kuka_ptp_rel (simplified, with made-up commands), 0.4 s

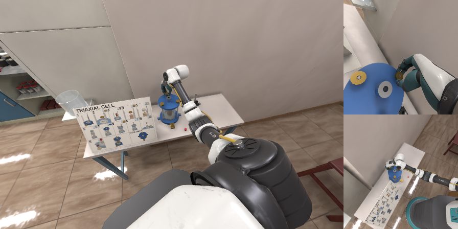R joints 35 25 82 30 -81 -11, 589 -387 190, 0 -1 -100, 99 14 0, 18, tips 11 29 123, 24 62 125, 5 62 125, -10 40 60, -21 40 55. Torso joints 416. Base. Head -35 50. Camera 58 -50 714, 52 -37 -77, -58 -81 0

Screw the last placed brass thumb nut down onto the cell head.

PTP_REL {A1 0.57, A2 -6.80, A3 -1.44, A4 -21.77, A5 -1.58, A6 23.93}
GRIP(0.0)
SET_thumb({thumb_x 4.5, thumb_y 1.0, thumb_z -1.1})
SET_middle({middle_x 0.5, middle_y -1.4, middle_z -1.1})
SET_ring({ring_x 0.1, ring_y 0.9, ring_z -2.2})
SET_little({little_x -0.5, little_y 1.0, little_z -2.6})
